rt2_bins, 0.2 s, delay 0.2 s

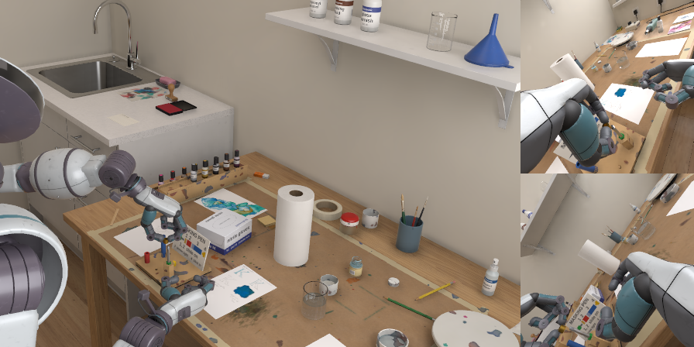R 615 17 858, 53 85 -4, 85 -53 -6, 21, tips 24 29 133, 25 87 135, 8 55 93. L 643 148 897, 2 -9 -100, -81 59 -7, 1, tips 24 -42 133, 27 -71 135, 9 -55 79. Base. Camera -171 -1099 1854, 61 66 -44, 75 -66 5

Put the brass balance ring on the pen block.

0 128 128 128 128 128 128 209 128 128 128 128 128 128 128 128 128 128 128 128 128 128 128 255 128 128 128 128 128 128 128 128 128 128 128 128
